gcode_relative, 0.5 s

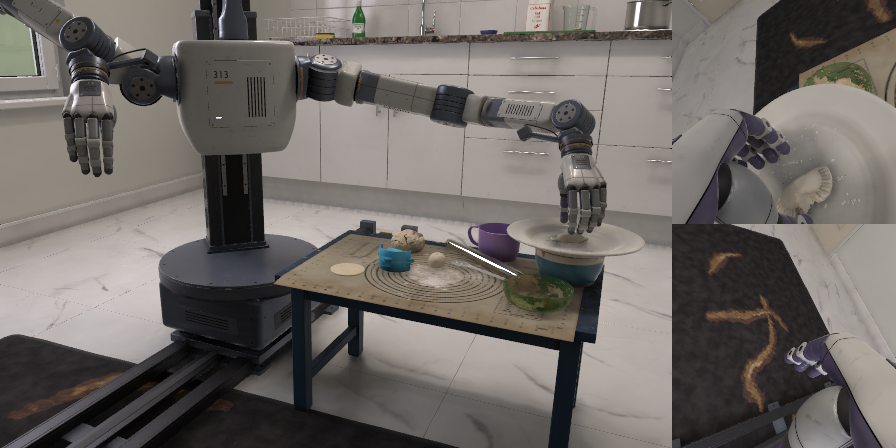R 496 -293 277, 0 0 -100, 100 0 0, 96, tips 15 -12 123, 21 106 124, 4 106 125, -13 107 122, -28 104 102. L 624 577 126, 0 0 -100, -91 42 0, 60, tips 15 -9 124, 21 -84 126, 4 -84 125, -13 -84 121, -27 -85 109. Camera 1527 -219 437, -91 30 -27, 31 95 0

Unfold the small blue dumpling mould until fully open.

T2 G91 G1 X-0.2 Y0.2 Z20.2 A0.0 B0.0 C0.0 S60.2
